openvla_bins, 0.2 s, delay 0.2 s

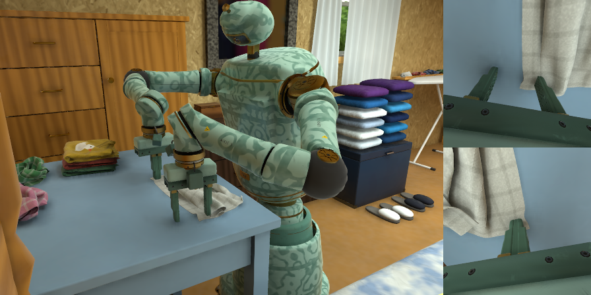R -195 82 991, 1 95 30, -86 16 -48, 0. L -68 151 762, 2 96 29, 93 -12 35, 64. Base. Camera 1204, -1 -95 -30

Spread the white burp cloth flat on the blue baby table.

129 125 128 128 128 128 35 128 124 127 128 128 129 141 128 128 128
